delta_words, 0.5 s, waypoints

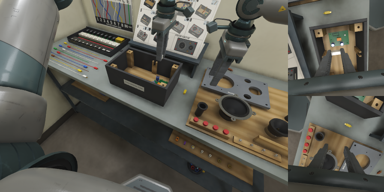R 284 355 394, 0 100 0, 25 0 97, 52. L 77 336 524, 0 100 0, -49 0 -87, 29. Base. Camera 1329, 0 77 64, 100 0 0

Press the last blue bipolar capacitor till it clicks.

R right 59 up 5 near 28 tipaway 0 L right 34 down 28 near 24 tipaway 0 close 10 B500500500
